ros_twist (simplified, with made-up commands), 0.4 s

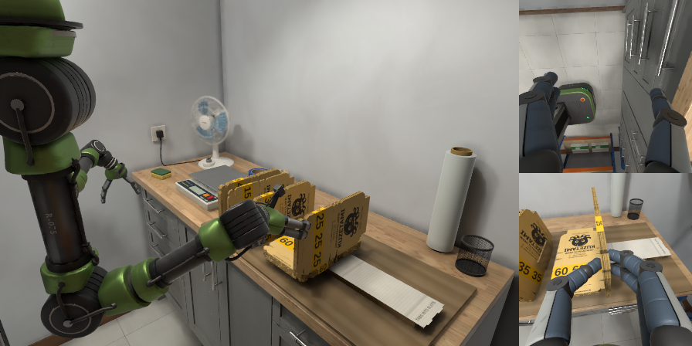R 535 -363 1131, 88 -18 -44, -17 -98 5, 4, tips 0 -12 144, 12 10 146, -12 10 146. L 439 591 927, 3 2 -100, 98 -22 2, 126, tips 0 75 145, 12 -74 147, -12 -74 147. Base. Camera -21 -794 1538, 65 67 -36, 72 -69 0

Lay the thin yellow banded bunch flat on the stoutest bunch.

right_twist: {linear: {x: 0.003, y: 0.038, z: -0.002}, angular: {x: -0.25, y: 0.03, z: 0.00}}
right_gripper: {position: 0.000}
right_thumb: {thumb_x: 0.000, thumb_y: 0.000, thumb_z: 0.000}
right_index: {index_x: 0.000, index_y: 0.000, index_z: 0.000}
right_middle: {middle_x: 0.000, middle_y: -0.004, middle_z: -0.001}
left_twist: {linear: {x: 0.000, y: 0.000, z: 0.000}, angular: {x: 0.00, y: 0.00, z: 0.00}}
left_gripper: {position: 0.126}
left_thumb: {thumb_x: 0.000, thumb_y: 0.000, thumb_z: 0.000}
left_index: {index_x: 0.000, index_y: 0.000, index_z: 0.000}
left_middle: {middle_x: 0.000, middle_y: 0.000, middle_z: 0.000}
cmd_vel: {linear: {x: 0.000, y: 0.000}, angular: {z: 0.000}}
